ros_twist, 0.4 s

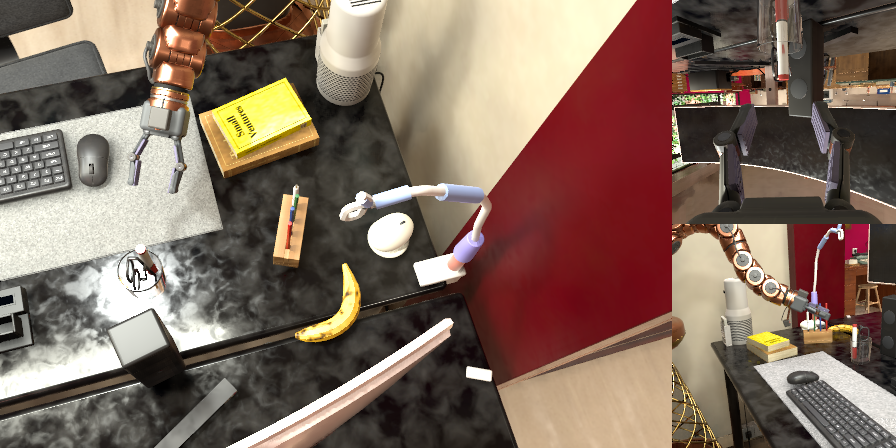R 678 -345 193, 81 -40 -43, 45 89 0, 57. Camera 1203 -280 1309, -31 18 -93, 28 96 9

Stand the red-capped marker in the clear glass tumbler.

twist: {linear: {x: -0.028, y: 0.012, z: 0.024}, angular: {x: 0.00, y: -0.01, z: 0.00}}
gripper: {position: 0.080}
